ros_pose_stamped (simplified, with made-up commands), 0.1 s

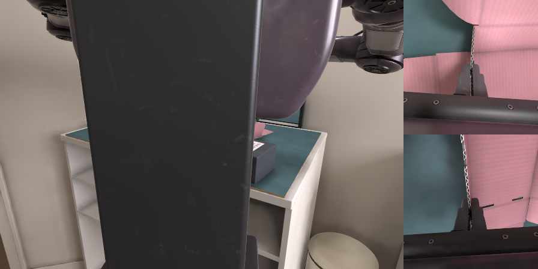R 563 -61 61, 20 21 -96, 66 69 29, 3. L 510 169 87, 34 17 -92, 61 -79 8, 2. Base. Camera -334 -56 343, 94 15 -32, 16 -99 1
right_pose: {position: {x: 0.5630, y: -0.0605, z: 0.0608}, orientation: {x: 0.369, y: 0.918, z: 0.137, w: 0.054}}
right_gripper: {position: 0.0027}
left_pose: {position: {x: 0.5102, y: 0.1692, z: 0.0866}, orientation: {x: -0.925, y: -0.327, z: -0.193, w: 0.026}}
left_gripper: {position: 0.0020}
base: {forward: 0.0000, left: 0.0000, turn_left: 0.000}

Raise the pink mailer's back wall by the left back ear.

right_pose: {position: {x: 0.5515, y: -0.0799, z: 0.0612}, orientation: {x: 0.439, y: 0.894, z: 0.082, w: 0.038}}
right_gripper: {position: 0.0000}
left_pose: {position: {x: 0.5238, y: 0.1449, z: 0.0834}, orientation: {x: -0.937, y: -0.264, z: -0.227, w: 0.034}}
left_gripper: {position: 0.0003}
